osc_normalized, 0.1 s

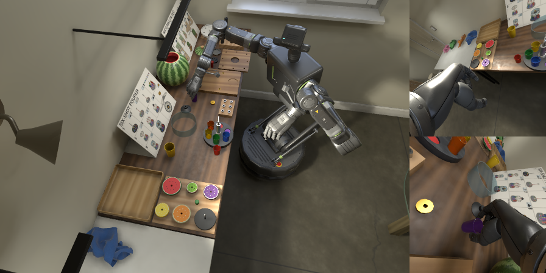R 548 -254 49, 15 -18 -97, 77 64 0, 21, tips 15 19 125, 15 68 126, 6 43 74, -10 41 66, -21 39 59. L 435 350 319, 0 0 -100, -100 0 0, 33, tips 15 -13 125, 15 -80 126, 6 -43 74, -10 -41 66, -22 -39 59. Base. Camera 982 817 1314, -23 -50 -83, -89 46 -3

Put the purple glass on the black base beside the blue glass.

[0.000, 0.000, 0.000, 0.000, 0.000, 0.000, 0.88, 0.000, 0.015, -0.003, -0.001, -0.011, -0.005, 0.000, 0.000, 0.000, 0.000, 0.000, 0.000, 0.000, 0.000, 0.000, 0.000, 0.000, 0.000, 0.000, 0.000, 0.000, 0.30, 0.000, 0.000, 0.000, 0.000, 0.000, 0.000, 0.000, 0.000, 0.000, 0.000, 0.000, 0.000, 0.000, 0.000, 0.000, 0.000, 0.000, 0.000]
